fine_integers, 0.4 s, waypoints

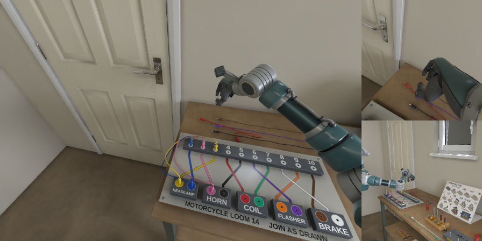R 673 3 1013, 10 36 -93, 98 10 14, 11, tips 17 28 106, 18 65 108, 6 43 74, -10 40 66, -22 39 59. Base. Camera 134 17 1391, 70 18 -69, 24 -97 0
67343,314,101293,-19287,-21995,-5134,1094,1744,2844,10635,1758,6543,10775,611,4331,7384,-996,4023,6565,-2155,3885,5913,0,0,0

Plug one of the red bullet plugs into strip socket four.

68382,1346,100376,-20989,-17953,-6053,1095,1735,2857,10675,1726,6487,10750,576,4268,7384,-1007,4051,6562,-2130,3888,5918,-3,-17,1
